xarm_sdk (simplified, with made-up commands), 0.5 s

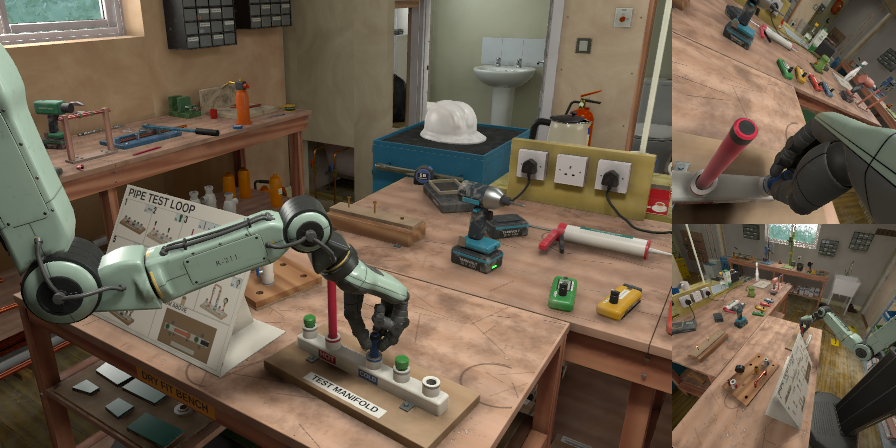R 391 -425 963, -5 -1 -100, 66 -75 -3, 3, tips 19 43 148, 31 63 149, 7 66 149, -13 52 68. Base. Camera -436 -675 1516, 87 33 -37, 35 -94 -2
arm.set_servo_cartesian([390.9, -425.1, 962.6, -178.5, 2.5, 41.1])
arm.set_gripper_position(20)
arm.move_thumb(19.4, 43.2, 148.1)
arm.move_index(31.3, 63.4, 149.3)
arm.move_middle(7.1, 66.5, 148.9)
arm.move_ring(-13.3, 52.2, 67.6)
base.move(0.0, 0.0, 0.0)

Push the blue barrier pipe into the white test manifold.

arm.set_servo_cartesian([390.7, -424.9, 950.7, -178.3, 2.5, 41.2])
arm.set_gripper_position(0)
arm.move_thumb(22.6, 62.9, 141.2)
arm.move_index(28.2, 53.9, 146.1)
arm.move_middle(7.4, 56.3, 145.0)
arm.move_ring(-13.3, 52.3, 67.7)
base.move(-0.1, 0.0, 0.0)
